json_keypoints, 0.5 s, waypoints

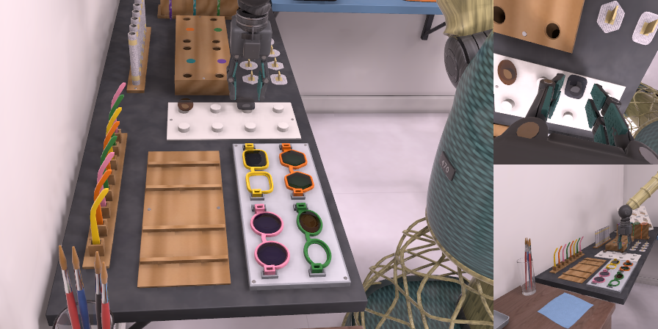R 565 -250 53, 0 -1 -100, -100 4 0, 49. Camera 694 738 640, -11 -77 -63, -99 9 6
{"arm": {"points": [564.5, -249.6, 173.1, 599.2, -251.6, 53.1, 530.3, -249.0, 53.0]}}

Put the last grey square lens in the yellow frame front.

{"arm": {"points": [565.6, -250.9, 145.6, 599.2, -252.0, 25.3, 530.2, -249.5, 25.8]}}
